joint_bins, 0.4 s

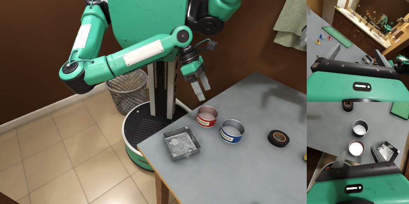R joints 74 -12 -82 112 -131 85 34, 327 281 930, 26 53 -81, 97 -15 21, 80. L joints 154 23 92 127 83 110 -137, 298 568 1104, 94 -29 -20, -22 -92 34, 110. Torso joints 546. Camera 851 274 1352, -69 -25 -68, -31 95 -4

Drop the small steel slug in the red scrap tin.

done
